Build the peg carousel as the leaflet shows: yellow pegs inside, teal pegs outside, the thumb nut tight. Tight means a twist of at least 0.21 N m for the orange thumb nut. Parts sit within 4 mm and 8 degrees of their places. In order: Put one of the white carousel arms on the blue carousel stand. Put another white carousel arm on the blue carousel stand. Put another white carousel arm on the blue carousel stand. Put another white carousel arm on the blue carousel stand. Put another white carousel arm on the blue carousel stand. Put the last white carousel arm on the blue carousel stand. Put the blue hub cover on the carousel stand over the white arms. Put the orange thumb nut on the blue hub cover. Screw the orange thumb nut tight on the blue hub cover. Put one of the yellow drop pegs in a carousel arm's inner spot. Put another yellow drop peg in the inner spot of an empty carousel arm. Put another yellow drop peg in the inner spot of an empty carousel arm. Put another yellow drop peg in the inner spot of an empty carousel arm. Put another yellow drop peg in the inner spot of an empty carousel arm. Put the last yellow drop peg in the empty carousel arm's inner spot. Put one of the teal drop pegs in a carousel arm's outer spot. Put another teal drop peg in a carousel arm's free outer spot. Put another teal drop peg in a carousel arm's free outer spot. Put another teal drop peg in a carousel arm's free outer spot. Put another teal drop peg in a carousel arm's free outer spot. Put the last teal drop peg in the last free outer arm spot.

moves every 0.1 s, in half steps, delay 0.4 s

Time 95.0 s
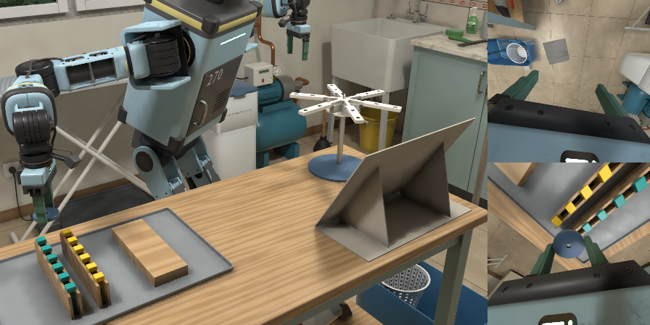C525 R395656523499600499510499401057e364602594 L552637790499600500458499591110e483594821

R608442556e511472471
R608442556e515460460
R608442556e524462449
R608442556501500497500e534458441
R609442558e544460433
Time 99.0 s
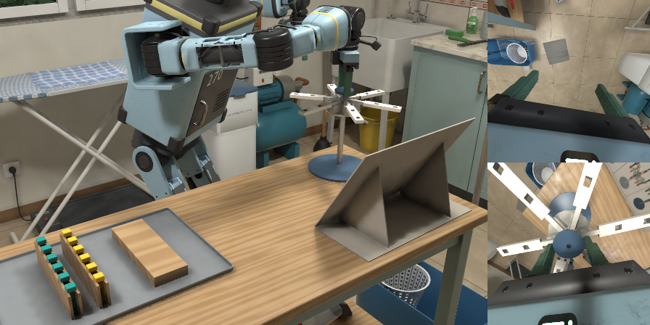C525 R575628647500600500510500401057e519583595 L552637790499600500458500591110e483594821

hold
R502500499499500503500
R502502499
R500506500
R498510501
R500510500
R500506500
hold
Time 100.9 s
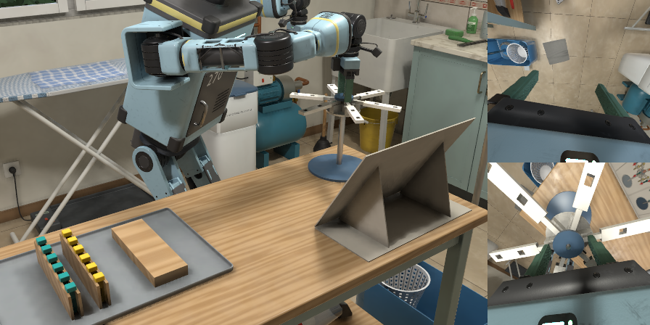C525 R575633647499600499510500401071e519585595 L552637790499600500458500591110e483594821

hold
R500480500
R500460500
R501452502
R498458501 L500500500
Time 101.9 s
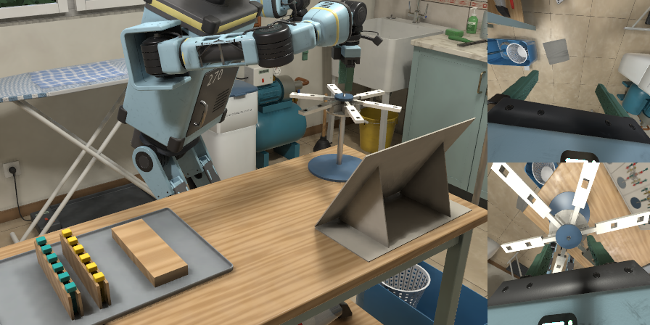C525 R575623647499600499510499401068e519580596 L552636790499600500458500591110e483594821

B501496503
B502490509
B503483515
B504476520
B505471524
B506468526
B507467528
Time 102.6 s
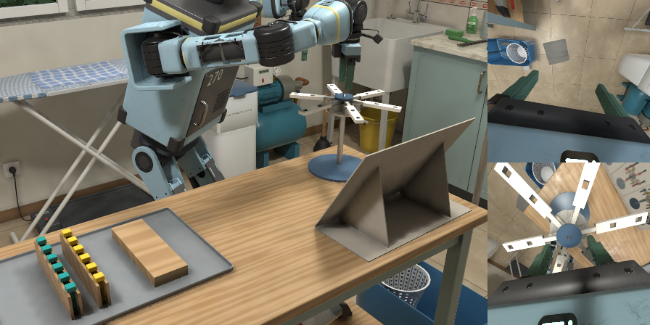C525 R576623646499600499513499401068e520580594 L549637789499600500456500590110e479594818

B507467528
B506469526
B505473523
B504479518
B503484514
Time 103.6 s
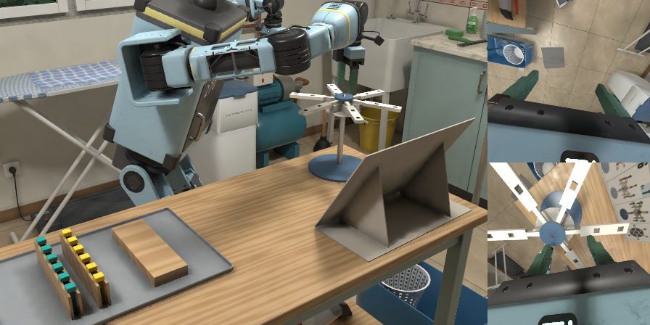C525 R575623637499600499529500404068e528580577 L526636774499600500442499582110e452594791

hold
hold
hold
hold
R486488484
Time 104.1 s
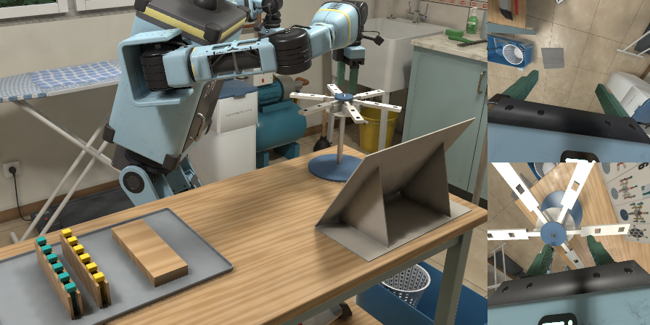C525 R575623638499600499528499404068e528580578 L526637775499600500442500582110e452594792

R465478464
R444478440500498500500
R427488422500496500503
R416494411
R412500406501498502495
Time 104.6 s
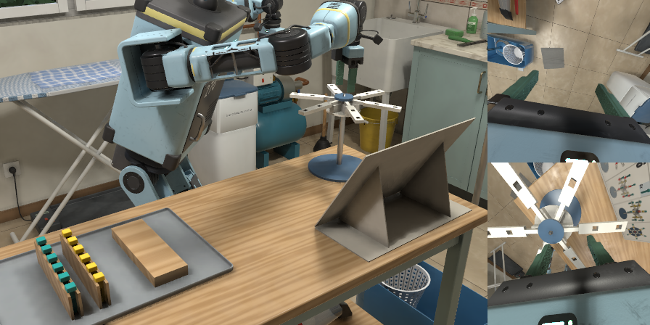C525 R571620634499600499528499404068e527579572 L526637775499600500442500582110e452594792

R411504403501496502500
R411506403500496500494
R412512400498496501500
R414516399499494503500
R416520399e397518412
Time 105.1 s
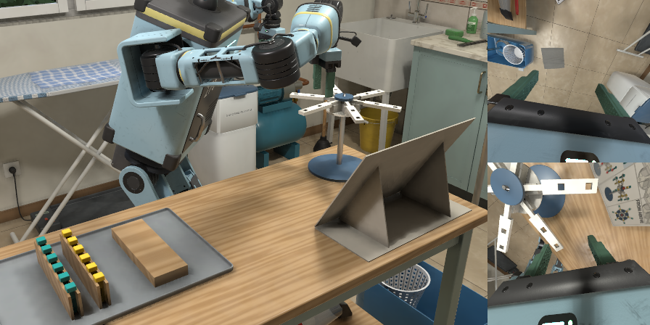C525 R547619608500600500532500405065e514581544 L526637774499600500442500582110e452594792

R419524400501496502500e385518419
R420526399500494500500e374520429
R420528397498494501497
R420530397498494501507
R420530397499494503500
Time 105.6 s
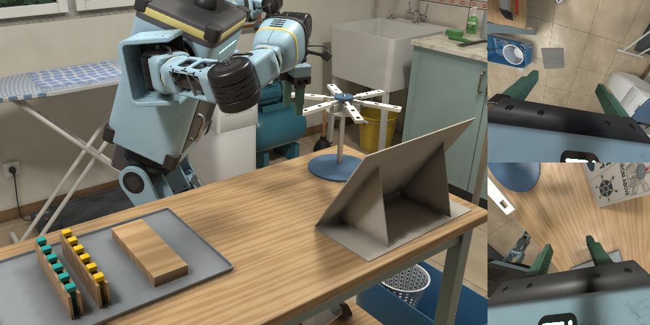C525 R527624584500600500535500406065e488586519 L526637774499600500442500582110e452594792

R420528397498494501500
R422528399498494501500
R422530399498496501500
R420530399498496501496
R418528398498494501500e361504545
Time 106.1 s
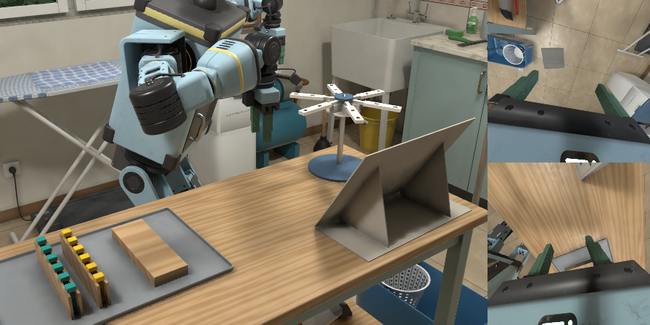C525 R506631557500600500541500409062e448592508 L526637774499600500442500582110e452594792

R419528400500494500500
R417528402500494500500
R412528405498494501500
R411528409498494501500e421498559
R409528410498494501497e435504554
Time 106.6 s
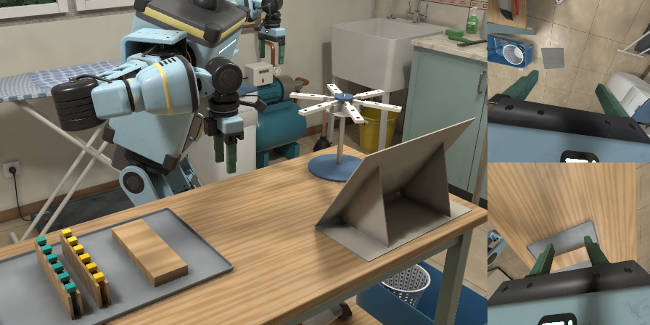C525 R482640527500600500546500411058e408592517 L525637774499600500442500582110e452594792

R406528413498494501507e446504550
R404528414498494501500e456500544
R403530416501494502500e468502535
R403528416500494500500e476504528
R403528416498494501500e483504519
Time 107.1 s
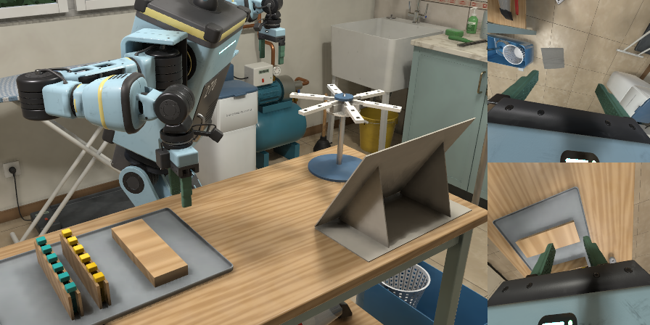C525 R458648503500600500550500414055e388592532 L525636774499600500442500582110e451594792

R403528416498494501497e491506510
R404528418e500508500
R405530416498496501500e507510491
R405530416498496501500e517512481
R408532417500496500500e526514471
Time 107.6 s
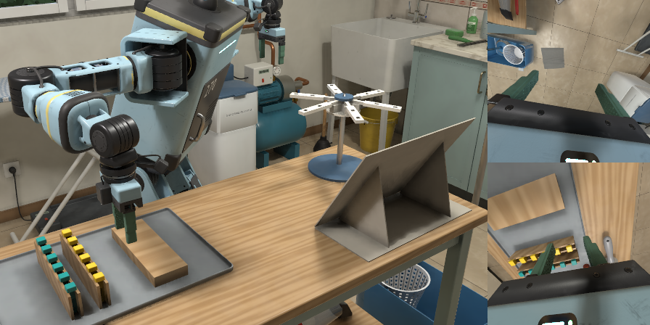C525 R434655482500600500554500416052e382593539 L525636774499600500442500582110e452594792

R412542422500496500500e534522464
R422552426498496501503e541528461
R441566443e544534463
R462572461499498503496
R482562479
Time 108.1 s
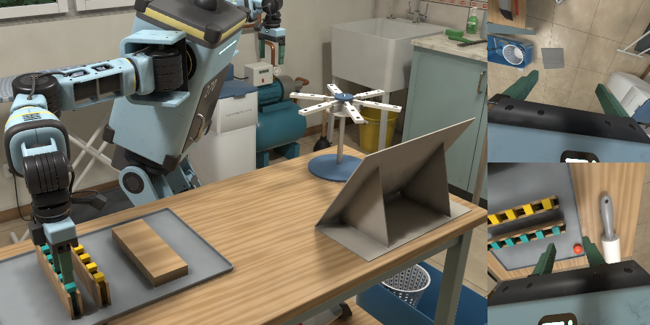C525 R406666458501600501557500418052e387597533 L525636774499600500442500582110e452594792

R497544491498498501500
R503524497
hold
R504502499
hold
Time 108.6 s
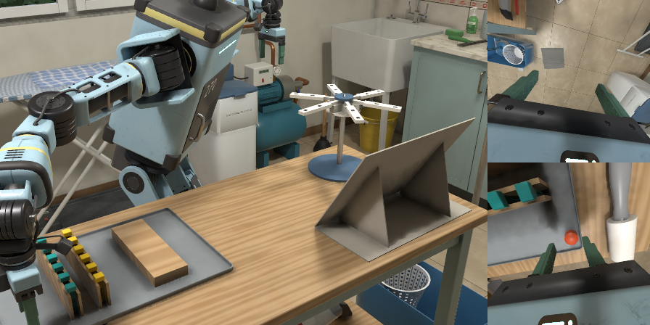C525 R398681451500600500559500419051e396605526 L526636774499600500442500582110e452594792

hold
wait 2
R498506494500502500500
R494512489500504500500
R495520491
R497528497
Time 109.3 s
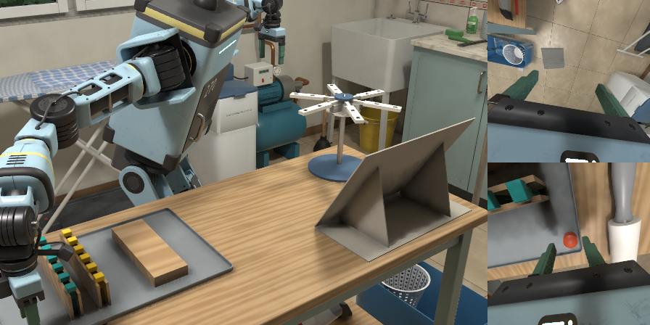C525 R399681451500600500559500419051e396606525 L526637774499600500442499582110e452594792

R500532500
R501530502
R500524500
R500516500500500500471
R500512500
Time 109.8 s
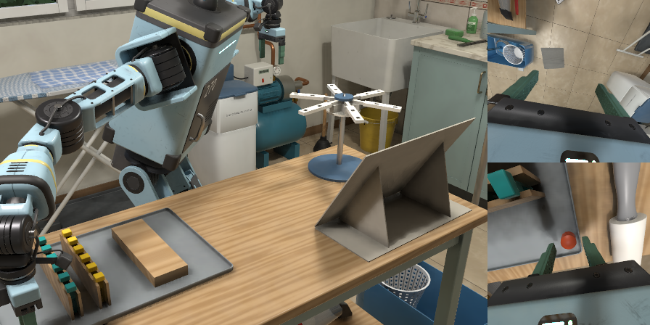C525 R398687449500600500557500418051e401609523 L526636774499600500442500582110e452594792

R500514500
hold
hold
hold
hold
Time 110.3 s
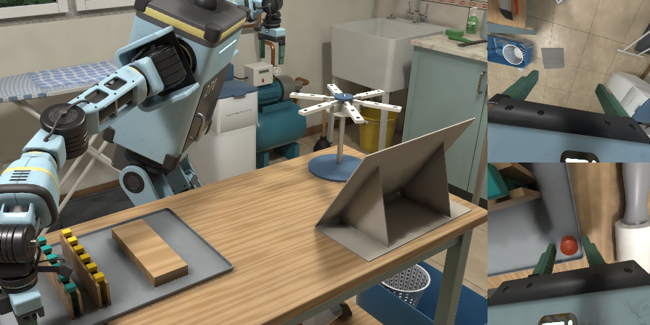C525 R398691449500600499557500418051e402611523 L526637775499600500442500582110e452594792

hold
hold
hold
hold
hold
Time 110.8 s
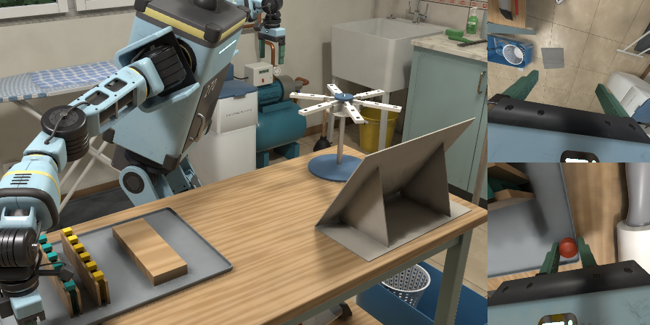C525 R398691449500600500557500418034e402612523 L526636774499600500442499582110e452594792

hold
hold
hold
hold
hold
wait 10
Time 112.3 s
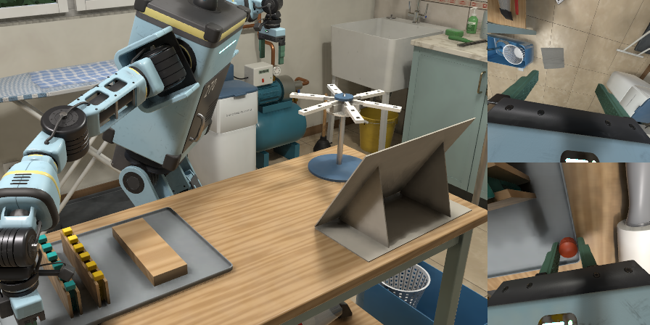C525 R398691449500600500557500418034e402612523 L526636774499600500442499582110e452594792

hold
hold
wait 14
R500498500500500500514
R500498500500500500510
hold
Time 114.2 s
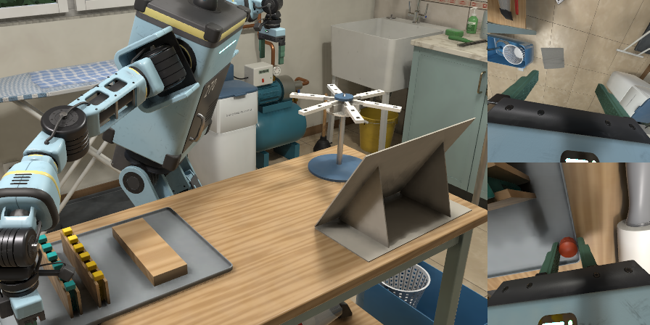C525 R398691449500600500557500418034e402612523 L526636774499600500442499582110e452594792

R500500500
R500498500
R498490501
R499488503
hold
R500498500
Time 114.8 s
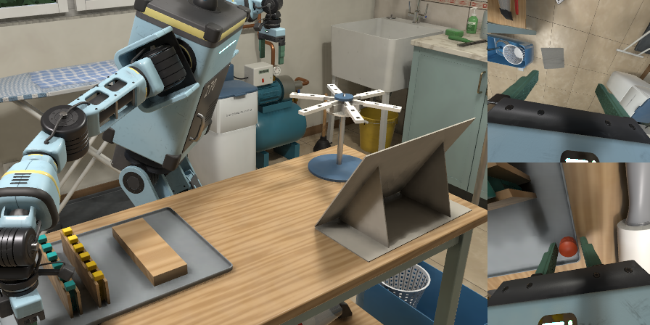C525 R398691449500600500557500418044e402611523 L526636774499600500442499582110e452594792

R499500498500500500479
hold
R500500500
hold
hold
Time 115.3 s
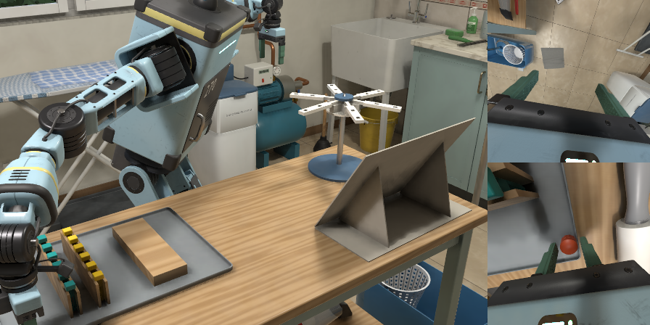C525 R398689450500600500557500418035e401610523 L526636774499600500442499582110e452594792

hold
R501474502500498500500
R504444505500494500500e471472513
R520422518500488500500e453460530
R538412533500484500500
R554414548500478500500
R567424561501476497500e452460543
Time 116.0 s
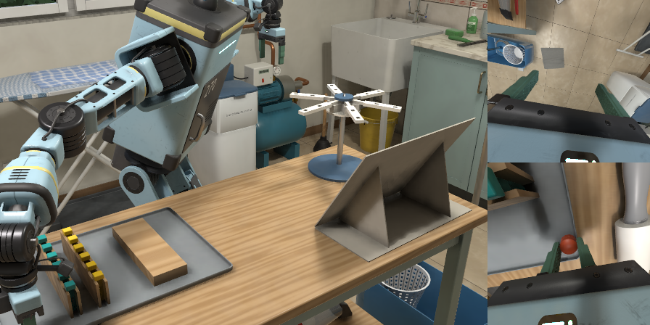C525 R398686450500600500558500419031e398607525 L526636774499600500442499582110e452594792

R577434570502472499500e459470540
R583440576502470499500e469476533
R587442579502466499500e476478528
R587442581502464499500e484480521
R587444581502462499500e491482512
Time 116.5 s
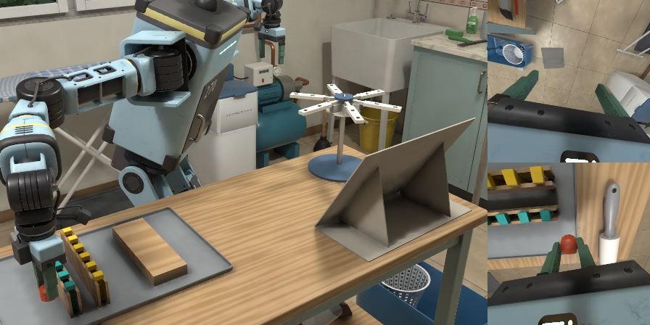C525 R410664462500600499572499431031e385595535 L525636774499600500442500582110e452594792

R587444581502460499500e499486503
R587444581502460499500e504490494
R590444582502458499500e513494484
R589444580502456499500e521494475
R587444581504454501500e530494466
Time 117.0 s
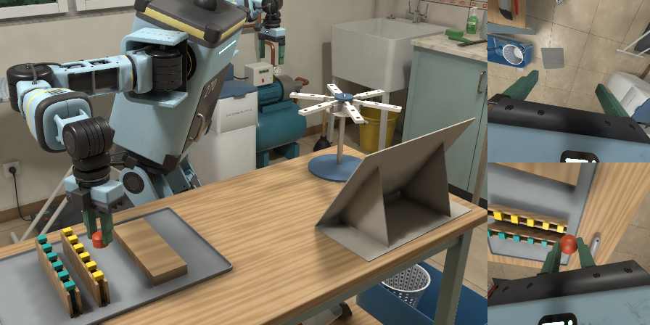C525 R433649483500600499591500458031e380590541 L526636774499600500442499582110e452594792

R587444581503454501500e540496458
R589444580502454499500e547480455
R590444582502452499500e559482446
R589446585504452499500e578504435
R589452587502452499500e597516428
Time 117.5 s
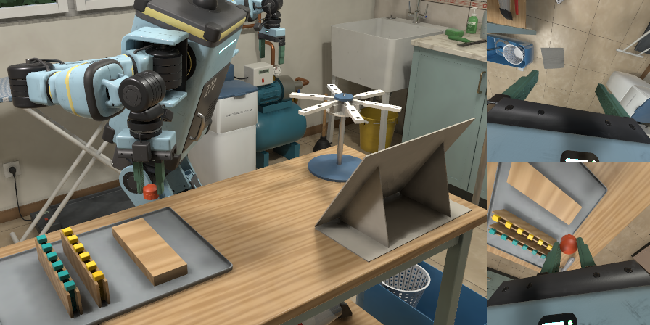C525 R458631506499600499600501501031e386588534 L525637774499600500442499582110e452594792

R588458589502452499500
R589466593502450499500
R586474596503450501500
R585484597503452501500
R583492599502452499500
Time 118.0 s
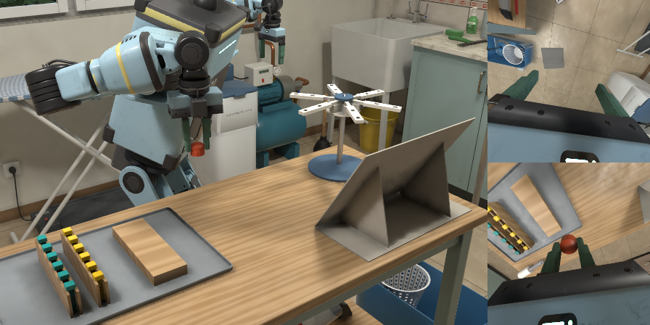C525 R479619527500600499592500539031e409588517 L525636774499600500442499582110e452594792

R582496602502452499500e666510494
R583498604502452499500e655490511
R583498604502454499500e637462526
R580500603499454498500e623444538
R580500601499456498500e616446549
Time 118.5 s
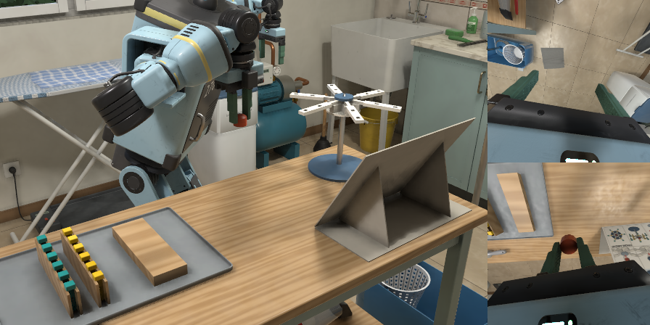C525 R504613555500600500561500579031e452592508 L526636774499600500442499582110e452594792

R582500602502456499500e613458559
R583498604504456499500e603460567
R582500602501458497500e600472576
R581500600501460497500e597486586
R582502602502462499500e588492589
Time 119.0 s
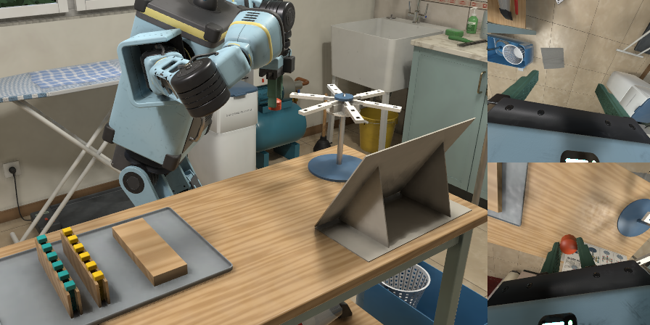C525 R525613583499600499523501597031e487580519 L525636774499600500442499582110e452594792

R584500601501464497500
R583500599501466497500
R581500600502468499500
R582502602502468499500
R584504601501470497500
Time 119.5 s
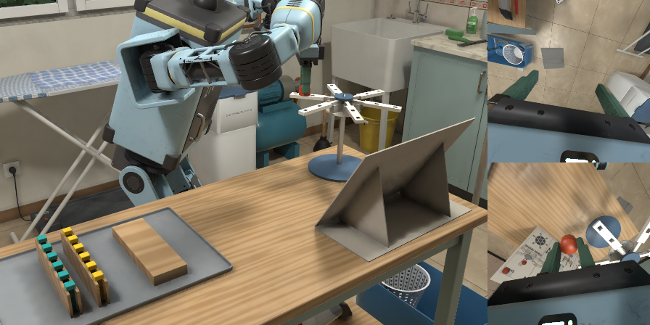C525 R545613608499600500490500599031e513575543 L526636774499600500442499582110e452594792

R583508598501474497500
R570520581501480497500
R554534561501484497500
R533540533
R514538510
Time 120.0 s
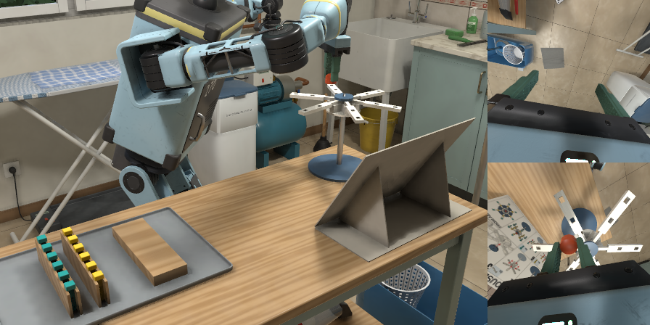C525 R568614638499600500459500591031e527575575 L526636774499600500442499582110e452594792

R506528498
hold
R501502497
hold
hold
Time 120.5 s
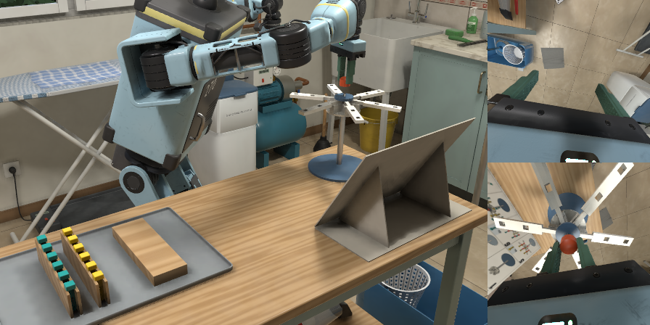C525 R575622647500600500453500588031e529580586 L526636774499600500442499582110e452594792

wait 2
R500512500
R497520499498500501500
R497518499
R500510500
hold
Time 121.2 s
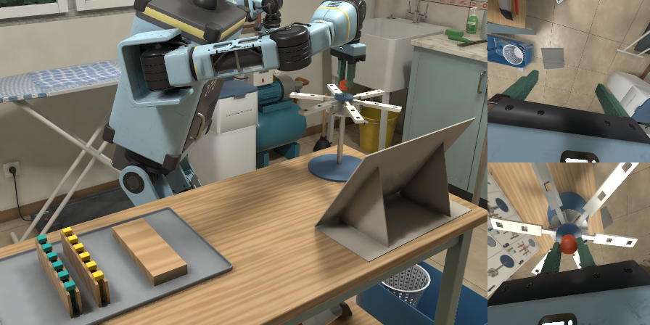C525 R576623647500600500453500588031e529580586 L526636774499600500442500582110e452594792

R500504500
hold
hold
hold
R500500500500512500500
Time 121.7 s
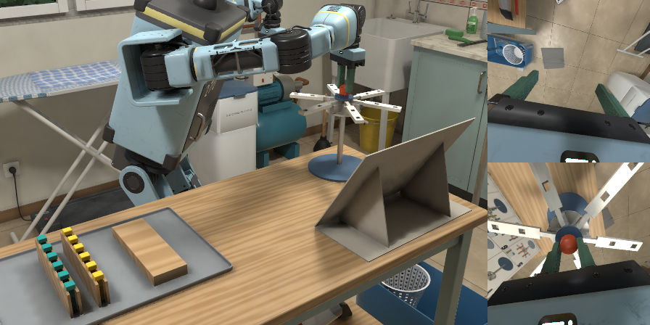C525 R575627647500600499453501588031e529582585 L526636774499600500442500582110e452594792

R500502500500534500500
R500502500500556500500
R500504500500572500500
R500504500500578500500
R500504500500578500500
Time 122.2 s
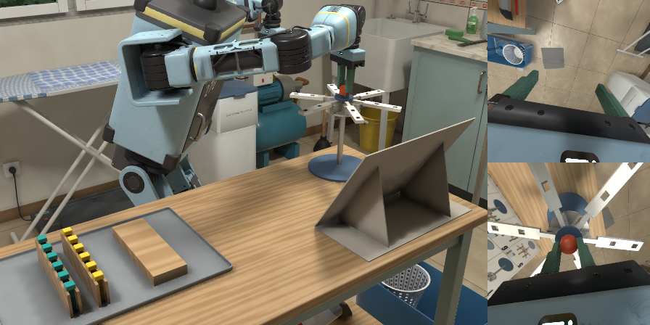C525 R575627647500600499463501593031e529582585 L526636774499600500442499582110e452594792

R499502498500580500500
R499504498500580500500
R499504498500580500500
R499502498500580500500
R499502498500580500500
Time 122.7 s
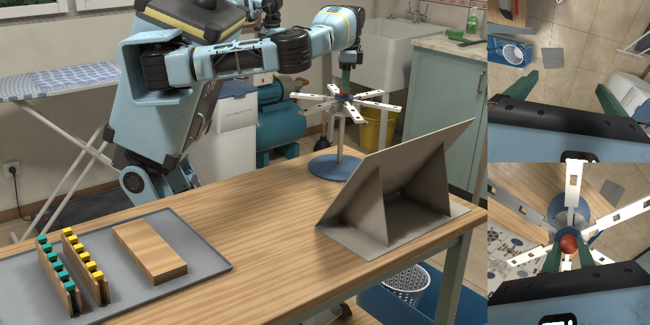C525 R575628647500600499525501597031e529581585 L525636774499600500442500582110e452594792

R499502498500580500500
R499504498500580500500
R499504498500580500500
R499502498500580500500
R499504498500580500500
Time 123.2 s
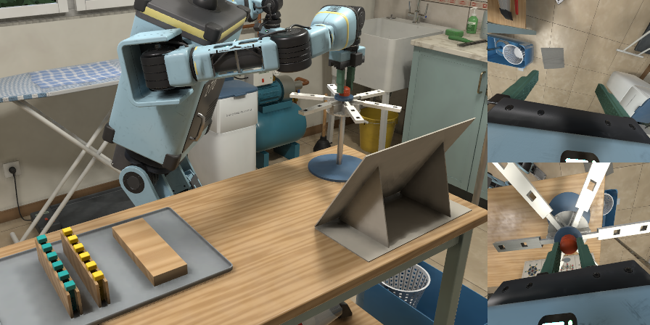C525 R575628647500600499584500554031e529581585 L526637774499600500442499582110e452594792

R499504498500580500500
R499502498500580500500
R499502498500580500500
R499504498500580500500
R499504498502580499500
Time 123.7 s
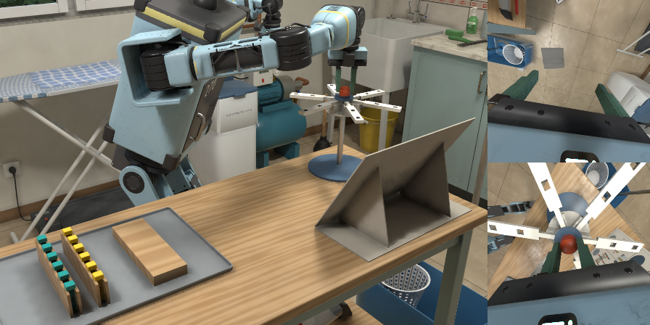C525 R575628647500600499598500482031e529580585 L526637774499600500442500582110e452594792

R499502498500580500500
R499504498501580502500
R499504498501580502500
R497504499500580500500
R497502499500580500500
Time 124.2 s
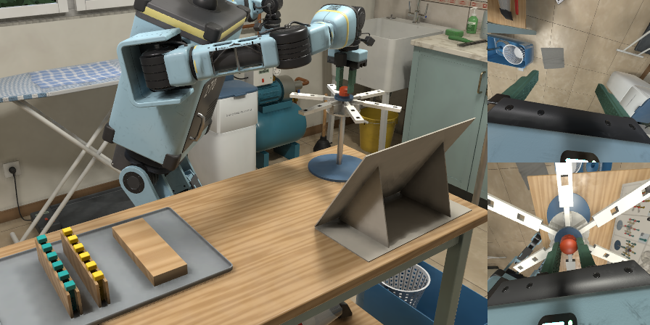C525 R575628647500600499560499420031e529579585 L525637774499600500442500582110e452594792

R497504499501580502500
R498504501501580502500
R498504501501580502500
R498504501501580502500
R498502501500578500500
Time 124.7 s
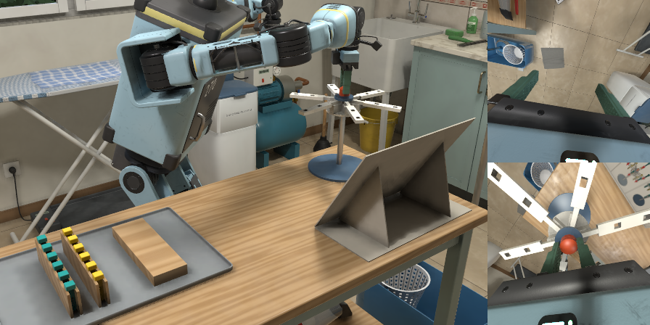C525 R575628647501600499490499401031e529577585 L526637774499600500442499582110e452594792

R498502501500578500500
R498504501501580502500
R498504501502580499500
R498502501502580499500
R498502501501580502500
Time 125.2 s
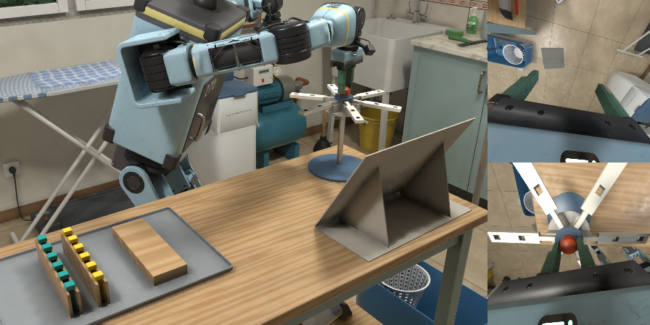C525 R575628647500600499420499439031e528576586 L526637774499600500442499582110e452594792

R498504501501574502500
R498504501500562500500
R500502500501540502500
R500502500501518502500
hold
